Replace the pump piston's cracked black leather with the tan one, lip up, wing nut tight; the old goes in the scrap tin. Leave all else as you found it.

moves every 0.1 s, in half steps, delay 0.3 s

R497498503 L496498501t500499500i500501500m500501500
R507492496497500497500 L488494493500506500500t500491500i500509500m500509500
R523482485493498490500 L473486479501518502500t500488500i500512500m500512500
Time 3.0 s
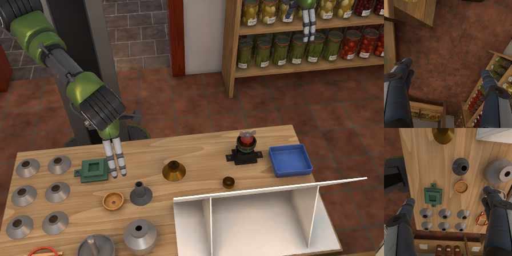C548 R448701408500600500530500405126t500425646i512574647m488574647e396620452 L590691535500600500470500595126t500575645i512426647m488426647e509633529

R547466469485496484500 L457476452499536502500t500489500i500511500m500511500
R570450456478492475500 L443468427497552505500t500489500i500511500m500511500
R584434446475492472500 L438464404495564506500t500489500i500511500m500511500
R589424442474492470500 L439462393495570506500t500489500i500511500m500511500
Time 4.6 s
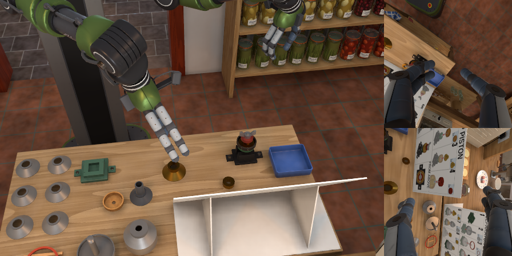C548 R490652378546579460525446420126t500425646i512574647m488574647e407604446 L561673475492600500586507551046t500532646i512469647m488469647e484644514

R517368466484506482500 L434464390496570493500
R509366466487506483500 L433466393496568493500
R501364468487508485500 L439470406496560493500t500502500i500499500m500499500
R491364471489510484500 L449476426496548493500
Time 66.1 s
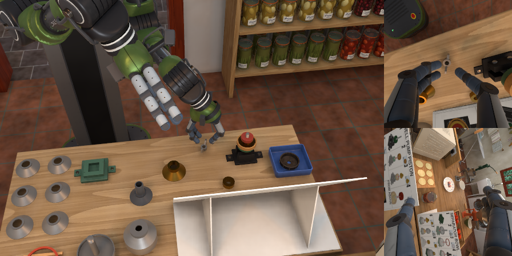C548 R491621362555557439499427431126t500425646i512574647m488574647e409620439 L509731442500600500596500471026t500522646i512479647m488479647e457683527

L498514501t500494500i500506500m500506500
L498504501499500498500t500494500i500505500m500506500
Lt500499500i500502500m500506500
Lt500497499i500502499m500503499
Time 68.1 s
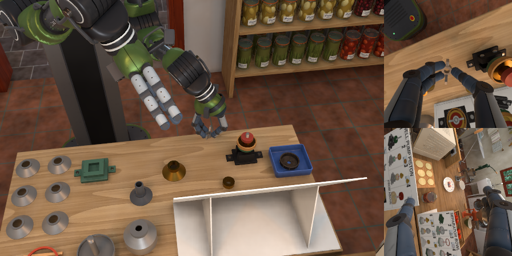C548 R491621362555557439499427432126t500425646i512574647m488574647e409620439 L515717440500600499595500469011t500514646i512486647m488487647e462682520

L588482480502490499500
L566498484501492498500
L539502492
L518502497499498498500
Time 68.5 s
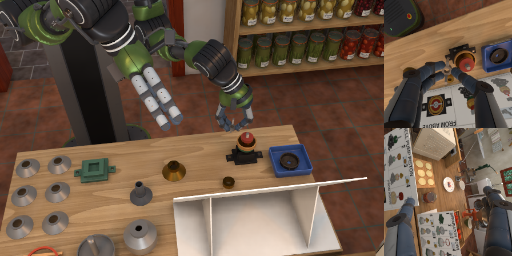C548 R491621362555557439499427431126t500425646i512574647m488574647e409620439 L533708436499600499597500476011t500514646i512486647m488487647e472677509

hold
hold
hold
hold
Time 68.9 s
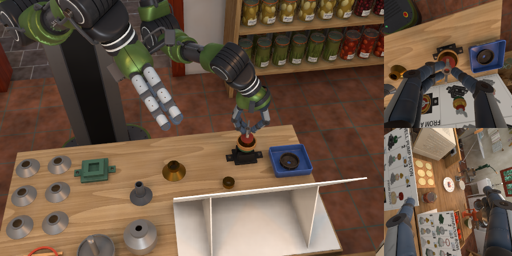C548 R491621362555557439499427432126t500425646i512574647m488574647e409620439 L540708434500600500598500478011t500514646i512486647m488487647e475676506

L498502501
L498506501
L498508501
L496510501
L496510501
L497510503
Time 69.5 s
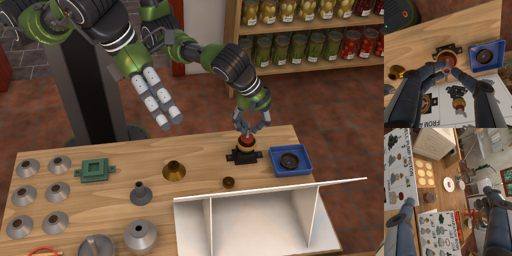C548 R491621362555557439499427431126t500425646i512574647m488574647e409620439 L541709434500600500598500478011t500514646i512486647m488487647e475676506

L499508502
L499508502
hold
hold
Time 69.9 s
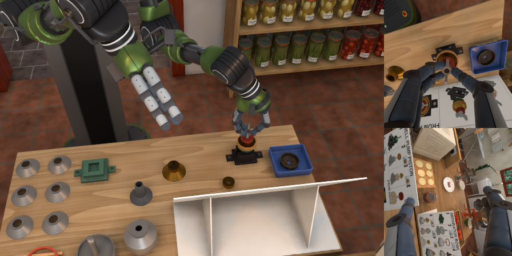C548 R491621362555557439499427431126t500425646i512574647m488574647e409620439 L540711434500600500598500478011t500514646i512486647m488487647e474676507

hold
hold
L498498501t500497499i500503499m500503499
Lt500501500i500501500m500501500
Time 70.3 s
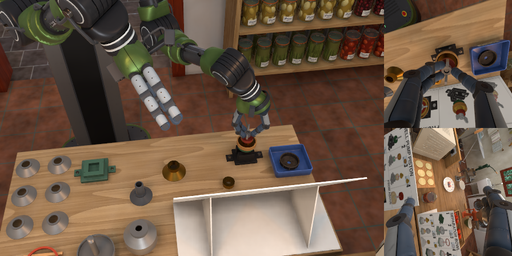C548 R491621362555557439499427432126t500425646i512574647m488574647e409620439 L540712434500600500598500478013t500516646i512485647m488486648e474676507

Lt500502500i500498500m500498500
Lt500503500i500497500m500497500
Lt500504500i500496500m500496500
Lt500507500i500492500m500492500
Lt500514499i500486499m500485499
Li500488499m500488499
Lt500508500i500492500
Li500497500
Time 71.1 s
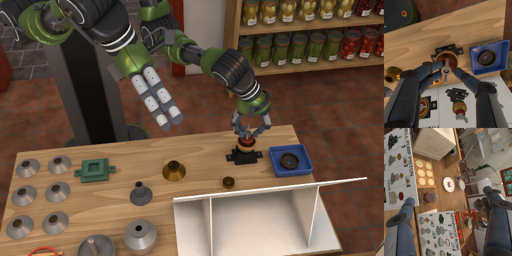C548 R491621362555557439499427431126t500425646i512574647m488574647e409620439 L541712434500600500598500478028t500523646i512478647m488478647e474676507

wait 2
L491496498
L478492490
L464492484
L454492480
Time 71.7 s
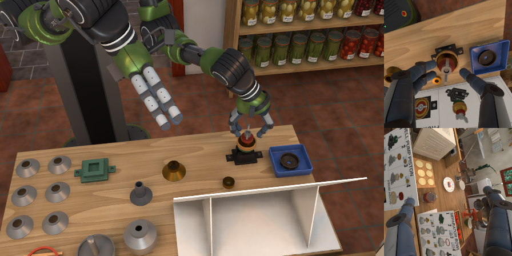C548 R491621362555557439499427431126t500425646i512574647m488574647e409620439 L541712434500600500598500478044t500531646i512470647m488470647e474676507

L447496489
L442496503
L446498522
L459500544t500498499
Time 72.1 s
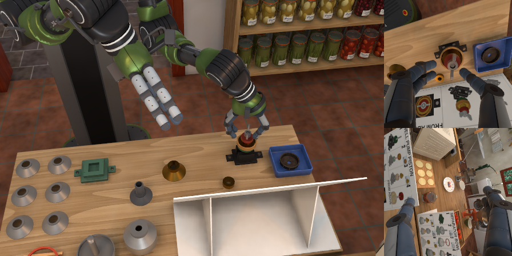C548 R491621362555557439499427431126t500425646i512574647m488574647e409620439 L535711431500600500598500478044t500531646i512470647m488470647e472677506

L481500556t500496499
L510502562
L537500547
L555500523
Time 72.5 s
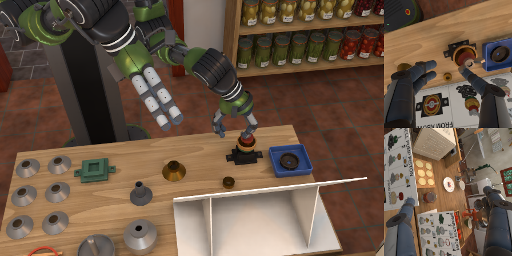C548 R491621362555557439499427431126t500425646i512574647m488574647e409620439 L528711434501600499597499478046t500534646i512470647m488470647e468679512

L557500494
L546502465
L522500448t500504501
L493500442
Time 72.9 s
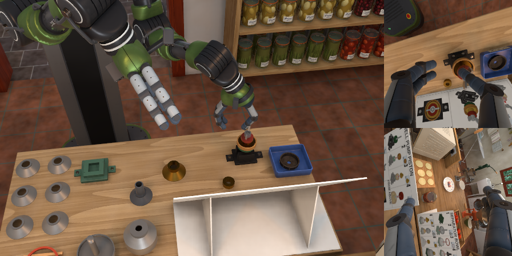C548 R491621363555557439499427432126t500425646i512574647m488574647e409620439 L533711441500600499597500478040t500528645i512470647m488470647e470679513

L464498454t500504501
L443496475t500503500
L439496506
L447498532
